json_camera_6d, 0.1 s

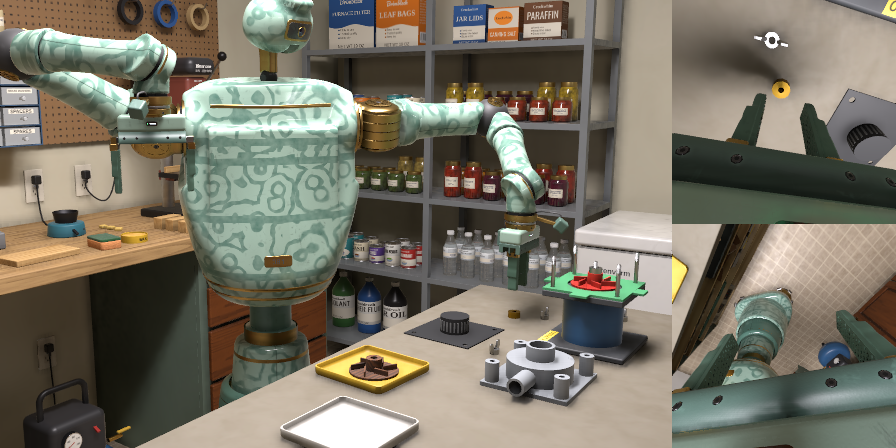R -313 -67 1297, 0 98 18, -98 4 -21, 110. L 394 126 1627, -1 98 18, -58 14 -80, 40. Base. Camera 493, 0 -98 -18
{"right": {"position": [-0.313, -0.067, 1.297], "rotation": [0.216, 0.172, -0.961, -0.976, 0.043, -0.211], "gripper": 0.110}, "left": {"position": [0.394, 0.126, 1.627], "rotation": [0.812, 0.112, -0.573, -0.584, 0.143, -0.799], "gripper": 0.040}, "base": [0.000, 0.000, 0.000]}

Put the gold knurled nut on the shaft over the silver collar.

{"right": {"position": [-0.313, -0.067, 1.297], "rotation": [0.216, 0.172, -0.961, -0.976, 0.042, -0.212], "gripper": 0.110}, "left": {"position": [0.391, 0.160, 1.638], "rotation": [0.812, 0.110, -0.573, -0.583, 0.144, -0.799], "gripper": 0.040}, "base": [0.000, 0.000, 0.001]}
